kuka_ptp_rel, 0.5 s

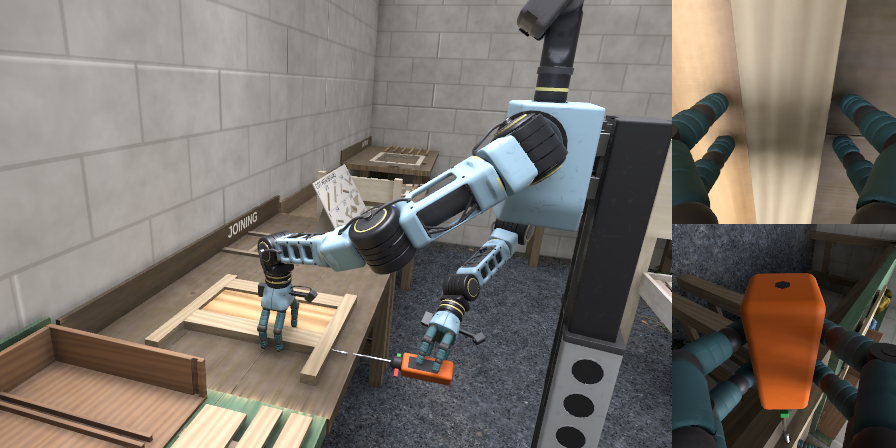R joints 0 13 -73 89 27 -22 -36, 195 185 791, 11 82 -56, -10 57 82, 34, tips 19 -25 130, 19 25 131, -19 25 130, -19 -25 131. L joints 49 29 -65 57 62 -71 -57, 542 237 804, 1 -7 -100, -17 98 -7, 80, tips 19 48 131, 19 -48 131, -19 -48 131, -19 48 131. Torso joints 796. Base. Camera 52 1021 1376, 39 -87 -31, -90 -43 4

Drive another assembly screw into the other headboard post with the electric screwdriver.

R: PTP_REL {A1 0.09, A2 0.01, A3 -0.03, A4 -0.01, A5 0.12, A6 0.00, A7 0.00}
R: GRIP(19.4)
L: PTP_REL {A1 0.06, A2 -0.12, A3 -0.02, A4 -0.23, A5 0.03, A6 0.01, A7 -0.09}
L: GRIP(53.1)
L: SET_thumb({thumb_x 0.0, thumb_y -10.3, thumb_z 0.1})
L: SET_index({index_x 0.0, index_y 13.2, index_z -0.1})
L: SET_middle({middle_x 0.0, middle_y 13.5, middle_z -0.5})
L: SET_ring({ring_x 0.0, ring_y -14.9, ring_z 0.1})
